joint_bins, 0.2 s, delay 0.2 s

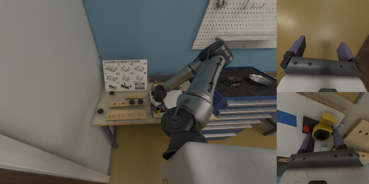R joints 56 131 -110 135 -108 42 -121, 61 -535 891, 0 1 -100, 79 62 1, 55. L joints 24 -11 138 48 6 9 139, 77 361 392, -31 43 -84, 93 31 -19, 94. Torso joints 337. Base. Head -85 44. Camera 167 -82 1491, 6 -72 -69, -100 -9 0

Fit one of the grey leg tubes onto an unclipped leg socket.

121 134 146 112 165 131 93 150 129 127 128 130 128 127 128 255 127 128 128 128 128 128
